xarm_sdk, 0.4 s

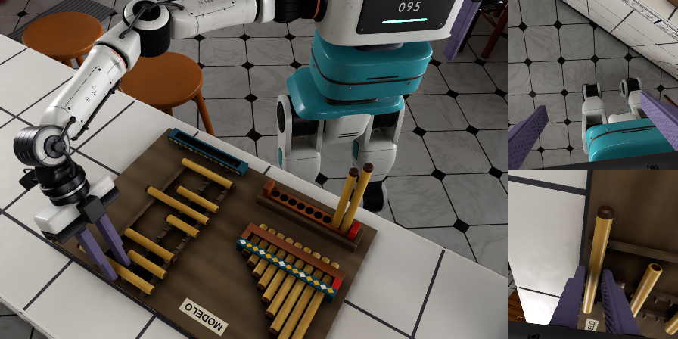R 505 -632 943, 36 25 -90, -75 65 -12, 23. L 289 98 1200, 0 0 -100, 0 -100 0, 128. Base. Camera 894 -470 1668, -62 14 -77, 17 98 4
right.set_servo_cartesian([504.8, -632.1, 943.3, -172.2, 25.1, -127.7])
right.set_gripper_position(154)
left.set_servo_cartesian([289.1, 97.5, 1200.2, 179.9, 0.0, 0.1])
left.set_gripper_position(850)
base.move(0.0, 0.0, 0.0)

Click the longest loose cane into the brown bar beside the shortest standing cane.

right.set_servo_cartesian([504.7, -632.1, 946.2, -172.2, 25.0, -127.6])
right.set_gripper_position(1)
base.move(-0.1, 0.0, 0.0)
